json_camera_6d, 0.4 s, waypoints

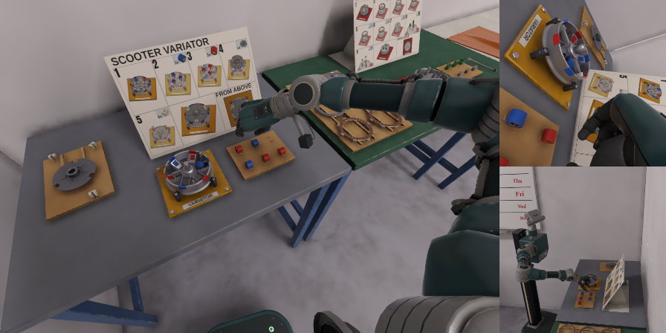R -1 -97 645, -16 18 97, -98 13 -18, 17, tips 15 24 124, 15 69 125, 7 43 74, -10 40 66, -21 39 60. Base. Camera 554, 0 -61 -80
{"arm": {"position": [-0.001, -0.097, 0.645], "rotation": [0.155, 0.976, -0.154, -0.976, 0.127, -0.179], "gripper": 0.017, "thumb": [0.015, 0.024, 0.124], "index": [0.015, 0.069, 0.125], "middle": [0.007, 0.043, 0.074], "ring": [-0.010, 0.040, 0.066], "little": [-0.021, 0.039, 0.060]}, "base": [0.000, 0.000, 0.000]}

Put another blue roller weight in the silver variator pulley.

{"arm": {"position": [0.026, -0.097, 0.671], "rotation": [0.362, 0.932, 0.029, -0.894, 0.355, -0.273], "gripper": 0.017, "thumb": [0.016, 0.024, 0.124], "index": [0.015, 0.069, 0.125], "middle": [0.007, 0.043, 0.074], "ring": [-0.010, 0.040, 0.065], "little": [-0.021, 0.039, 0.060]}, "base": [0.000, 0.000, 0.000]}
